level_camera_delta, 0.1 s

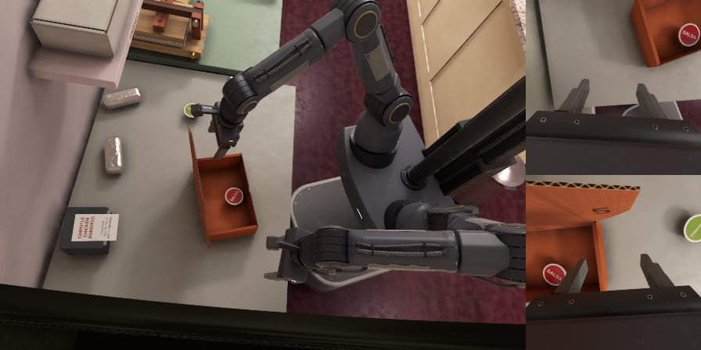R 8 918 508, -23 97 -5, -22 0 97, 79. L 162 875 177, -34 94 8, 21 0 98, 70. Base. Camera 1027, 14 90 41, 99 -15 0

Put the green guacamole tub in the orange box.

R471502556498500505500 B500500500
